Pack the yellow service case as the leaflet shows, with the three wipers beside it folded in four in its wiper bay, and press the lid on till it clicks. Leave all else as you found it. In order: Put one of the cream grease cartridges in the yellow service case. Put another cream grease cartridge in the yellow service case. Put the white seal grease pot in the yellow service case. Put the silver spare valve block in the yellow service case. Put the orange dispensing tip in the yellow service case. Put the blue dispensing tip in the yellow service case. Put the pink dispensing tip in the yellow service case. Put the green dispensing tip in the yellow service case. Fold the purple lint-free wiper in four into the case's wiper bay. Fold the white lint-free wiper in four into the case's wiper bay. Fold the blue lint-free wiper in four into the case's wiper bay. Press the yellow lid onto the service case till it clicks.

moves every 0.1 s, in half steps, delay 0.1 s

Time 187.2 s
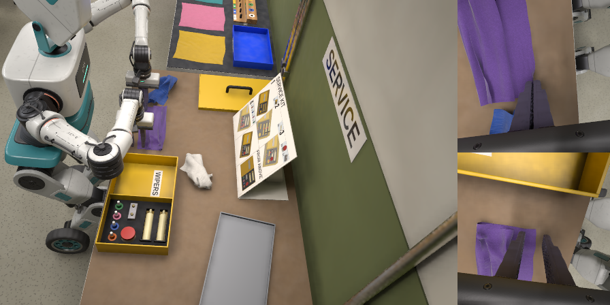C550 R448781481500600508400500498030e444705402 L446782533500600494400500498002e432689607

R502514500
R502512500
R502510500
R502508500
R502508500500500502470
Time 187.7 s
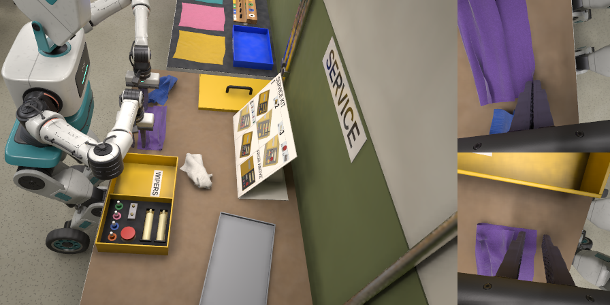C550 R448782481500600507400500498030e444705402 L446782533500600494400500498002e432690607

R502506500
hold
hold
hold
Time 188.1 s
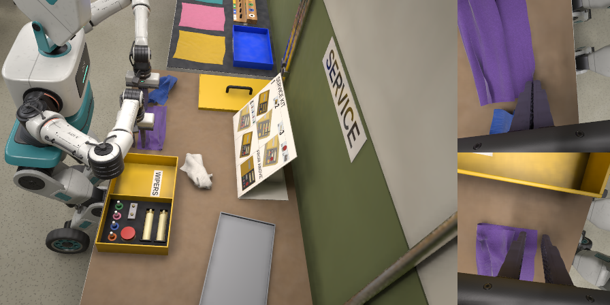C550 R449782482500600507400500498005e444705402 L446782533500600494400500498002e432690607

hold
hold
R496508500
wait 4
R496506500504500502500
R496504500506500503510
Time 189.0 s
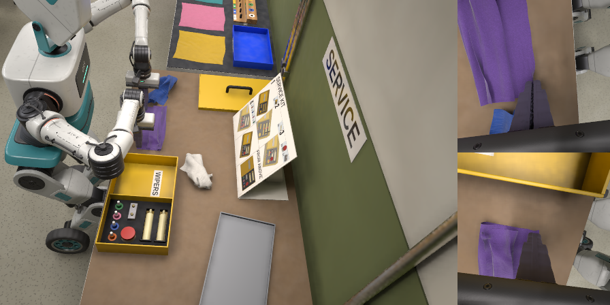C550 R449782482500600507400500498000e444705402 L446782533500600494400500498002e432690607

R496500500510500503509
R496498500512500503534
R498498502
hold
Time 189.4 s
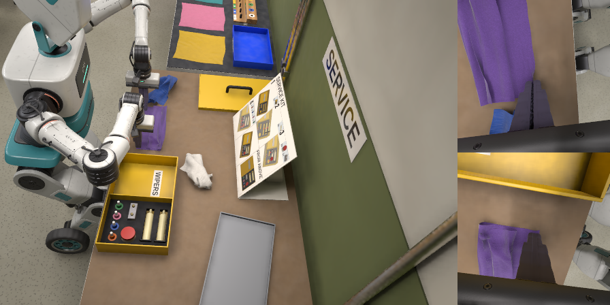C550 R448781482499599514400499498008e441707398 L446782533500600494400500498002e432690607

hold
R500500500
hold
R500500500500498500509
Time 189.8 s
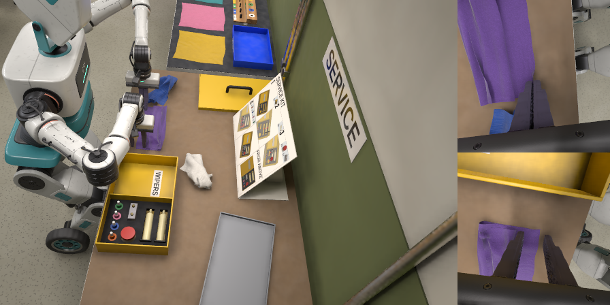C550 R448781482499599514400499498034e441707398 L446782533500600494400500498002e432689607

hold
R500500500500500500500
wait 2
R500502500
R500508500
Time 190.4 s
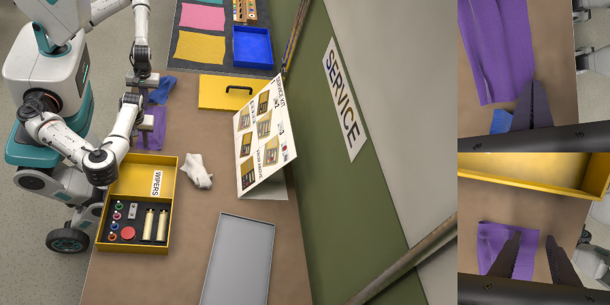C550 R448781482499599514400499497043e441707398 L446782533500600494400500498002e432689607

R500512502
R500512502
hold
R500510500
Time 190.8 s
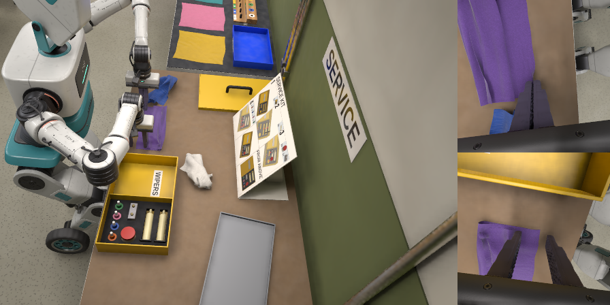C550 R448782482500599514400500497043e441707398 L446782533500600494400500498002e432689607

R500508500502500502460
R500508500502500502460
R500506500500500502460
hold
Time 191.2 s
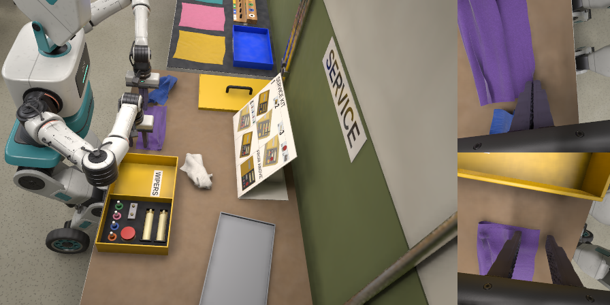C550 R448782482500599514400500498043e441707398 L446782533500600494400500498002e432690607

hold
R496506500500498502471
R496508500
hold
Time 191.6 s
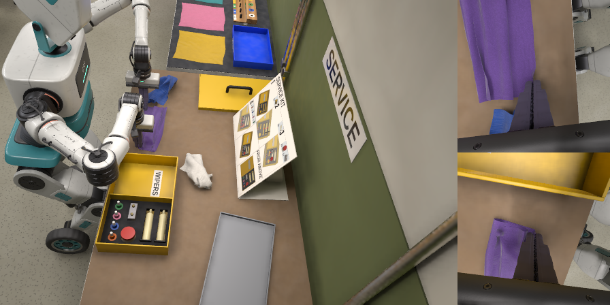C550 R449782482500599514400500497002e441707398 L446782533500600494400500498002e432690607

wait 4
R498496500 L498494500
R498482498 L498480502
R502456498500502502500 L502456502
R504438496 L504436500
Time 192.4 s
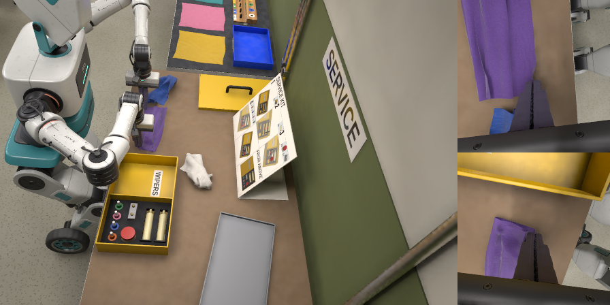C550 R448780482499599514400499497002e441706398 L446780533500600494400499498002e431689607

R512428495 L514428497
R521428494 L522426496
R525428494 L527426494
R525428494 L527428494500500500500e489472491
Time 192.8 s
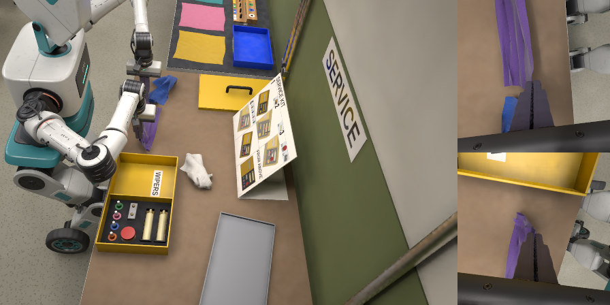C550 R451765481499599514400499498002e439701397 L449765533500600494400499498002e428684608

R525428494e493466507 L527428494e489472489
R527428494 L527428494e493476487
R531430495 L531430495e497478484
R537434495 L537434495e500480480
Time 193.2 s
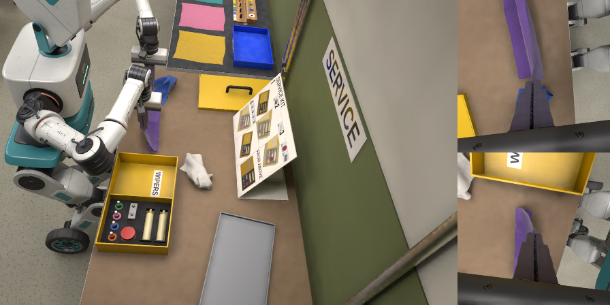C550 R456749480498599514400499498002e438694398 L455749532499600493400499498002e426678606

R541436496 L543436496
R544438498 L545436496
R546438498 L544436498
R545438496 L544438498
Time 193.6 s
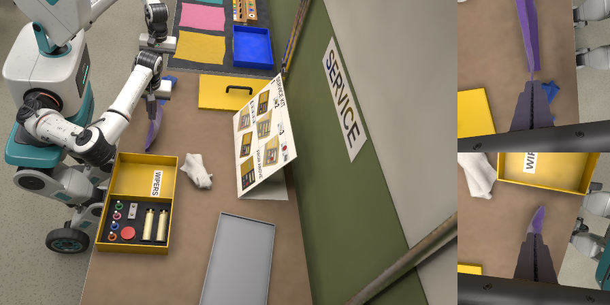C550 R466733479498599514400498497002e439688404 L464733531499600493400499498002e427674599

R543440496 L544440498
R540444497 L540444497
R530458499 L530458497
R518474498 L518474498
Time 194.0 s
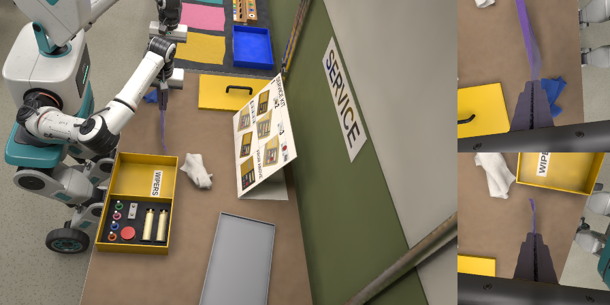C550 R475720478498599514400498497002e441684410 L473720530499600493400499498002e429671591

R508488499 L510488499
hold
R502502500
hold
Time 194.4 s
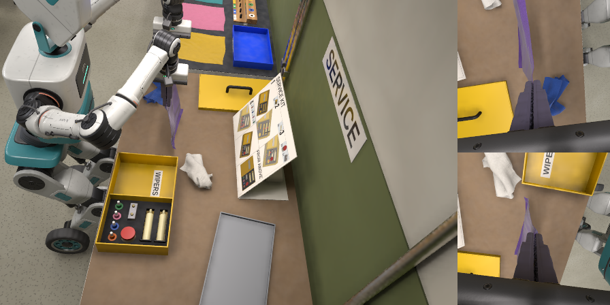C550 R477718478498599514400499497002e441683411 L475718530500600494400499498002e429671590

hold
hold
hold
hold
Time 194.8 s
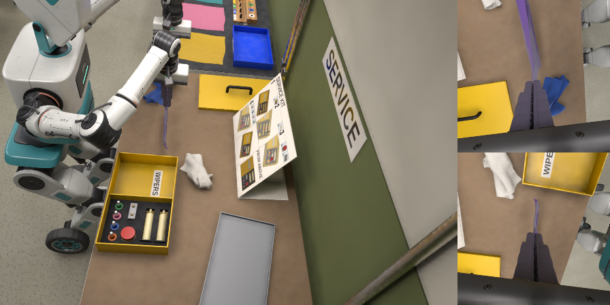C550 R477718478499599514400499498002e441683411 L475718530500600494400499498002e429671590

hold
hold
hold
hold
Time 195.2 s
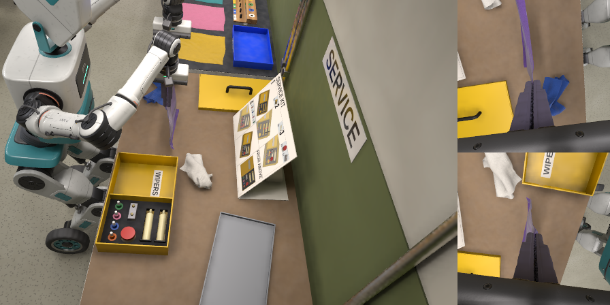C550 R477718478498599514400499498002e441683410 L475718530500600494400499498002e429671590

hold
hold
hold
hold
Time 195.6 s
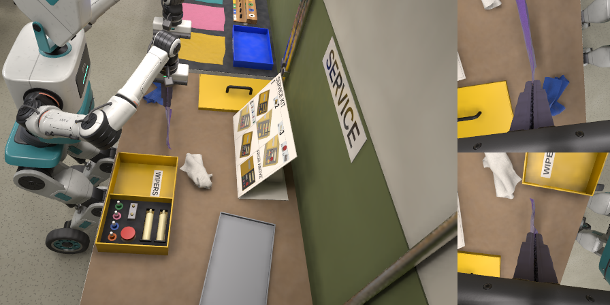C550 R477718478498599514400499498002e441683410 L475718530500600494400499498002e429671590

hold
hold
hold
hold
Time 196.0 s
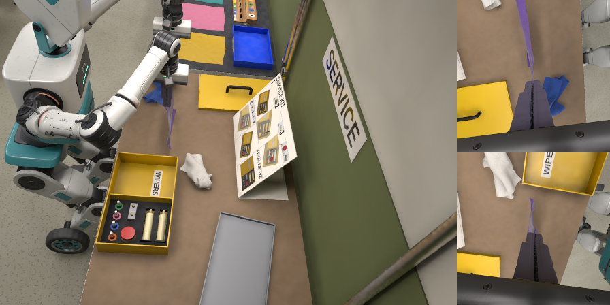C550 R477718478498599514400499498002e441683410 L475718530500600494400499498002e429671590

hold
hold
hold
hold
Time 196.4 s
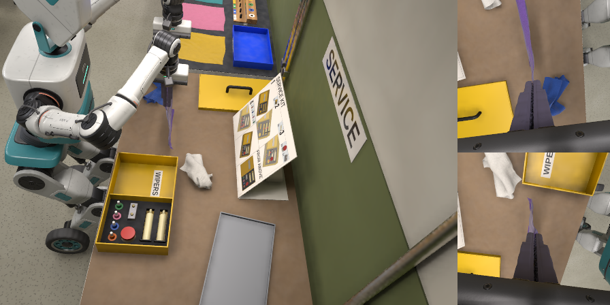C550 R477718478498599514400499498002e441683410 L475718530500600494400499498002e429671590

hold
hold
hold
hold
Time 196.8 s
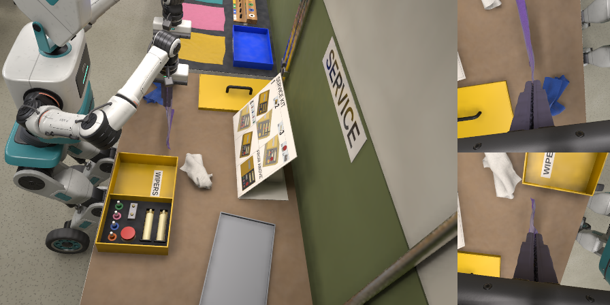C550 R477718478498599514400499498002e441683410 L475718530500600494400499498002e429671590

hold
hold
hold
hold
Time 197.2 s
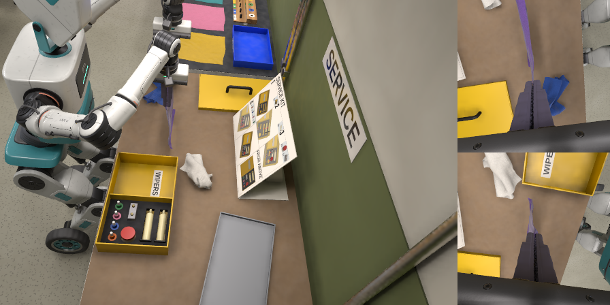C550 R477718478498599514400499498002e441683410 L475718530500600494400499498002e429671590

hold
hold
hold
hold
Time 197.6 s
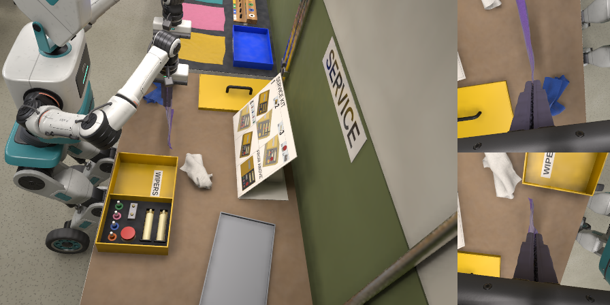C550 R477718478498599514400499498002e441683410 L475718530500600494400499498002e429671590

hold
hold
hold
hold
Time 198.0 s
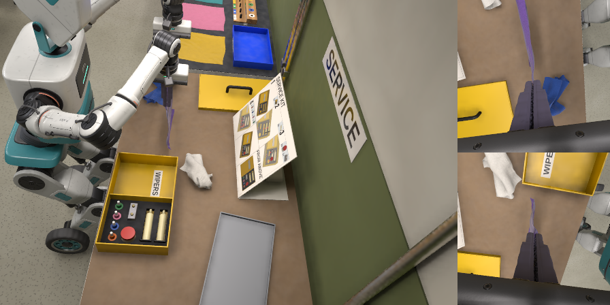C550 R477718478498599514400499498002e441683410 L475718530500600494400499498002e429671590

hold
hold
hold
hold
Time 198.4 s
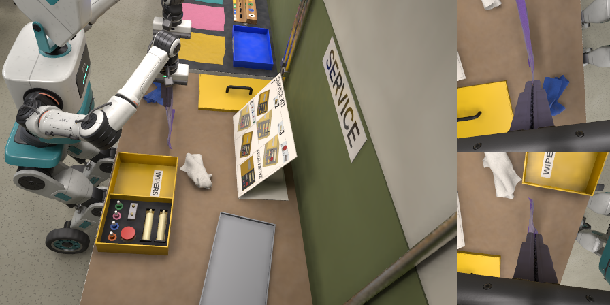C550 R477718478498599514400499498002e441683410 L475718530500600494400499498002e429671590

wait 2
R498506500 L500506502
R498514500 L500514502
R498526500 L500526502e499504512
R496536500 L498536502e499506514
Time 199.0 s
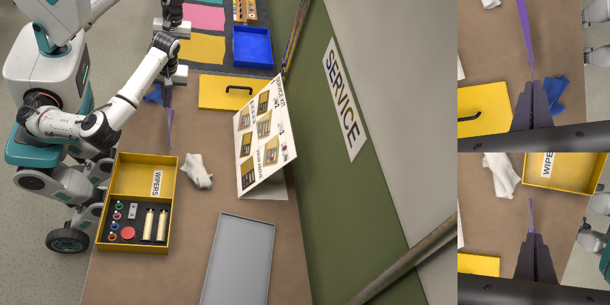C550 R477720478499599514400499498002e441684409 L475720530500600494400499498002e429672591

R488542499 L490540499
R482542498 L484540501
R476534500 L474534500
R468530499e490506481 L468530499
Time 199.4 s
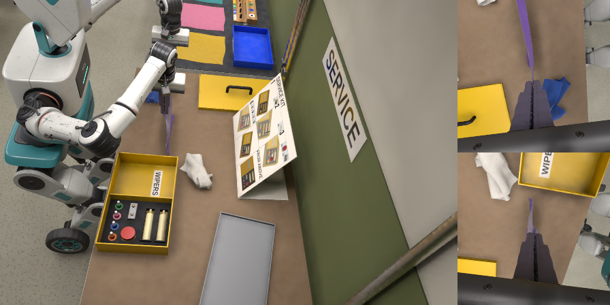C550 R474729477499599514400499498002e441688405 L472728530500600494400499498002e429674595

R464528499 L466528499
R464526497 L464526499
R464526499 L464526499
R462526499 L464526499
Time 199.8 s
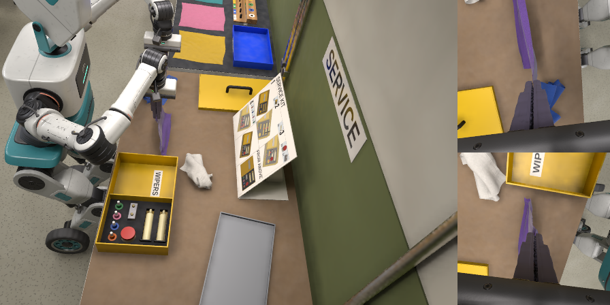C550 R467734477499599514400499498002e439689402 L466734530500600494400500498002e428675599

R462526499 L462526499
R462526499 L462526499
R464526499 L464526499e491498515
R464528499 L464528499e491498513
